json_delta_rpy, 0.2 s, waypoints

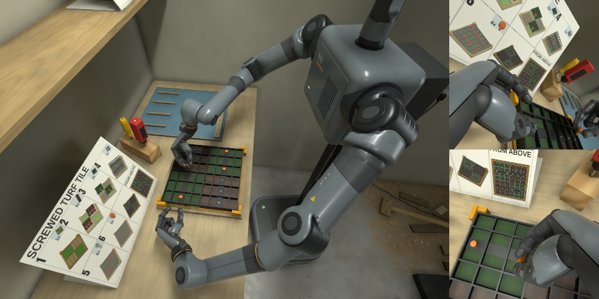R 575 11 979, -30 56 -77, 85 -22 -48, 4, tips 16 35 123, 24 56 124, 6 56 125, -14 43 56. L 611 214 969, -17 -97 -15, -97 14 19, 11, tips 17 -27 123, 25 -65 125, 6 -44 75, -13 -40 67. Base. Camera 448 561 1726, -3 -63 -77, -100 5 0

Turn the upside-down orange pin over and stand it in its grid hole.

{"right": {"position": {"x": 1.7, "y": 5.9, "z": -3.5}, "rotation": {"roll": -12.7, "pitch": -10.0, "yaw": 8.7}, "grip": 0.00, "thumb": {"thumb_x": 0.7, "thumb_y": 13.9, "thumb_z": -4.9}, "index": {"index_x": -1.0, "index_y": -6.6, "index_z": -2.4}, "middle": {"middle_x": 0.0, "middle_y": -8.8, "middle_z": -4.9}, "ring": {"ring_x": 0.2, "ring_y": 0.1, "ring_z": 0.0}}, "left": {"position": {"x": 0.0, "y": 0.0, "z": 0.1}, "rotation": {"roll": -0.5, "pitch": 0.5, "yaw": 0.6}, "thumb": {"thumb_x": -0.5, "thumb_y": 0.8, "thumb_z": -0.2}, "index": {"index_x": 0.2, "index_y": -0.5, "index_z": -0.1}, "middle": {"middle_x": 0.0, "middle_y": 0.0, "middle_z": -0.7}, "ring": {"ring_x": 0.0, "ring_y": 0.0, "ring_z": 0.1}}}
